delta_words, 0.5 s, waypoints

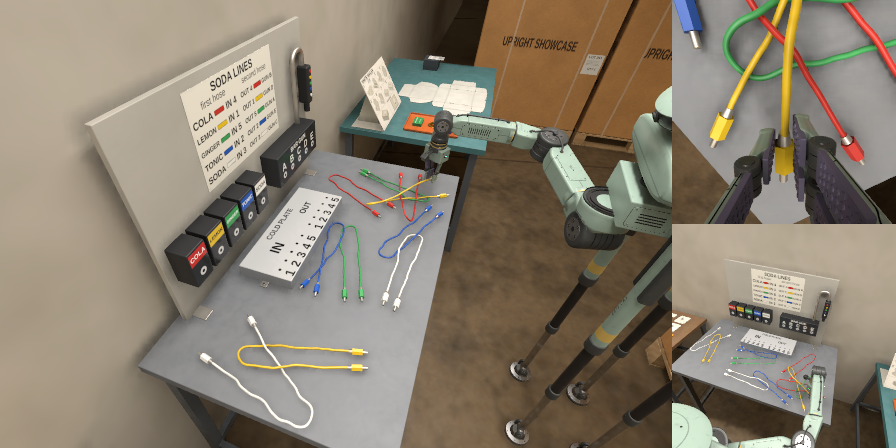R 385 848 1242, 0 100 3, -62 -3 79, 14. Base. Camera 915, -1 66 75, 100 1 0

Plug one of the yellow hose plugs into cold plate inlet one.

R left 43 up 67 near 21 tipaway 11 ccw 29 tipleft 9 close 14
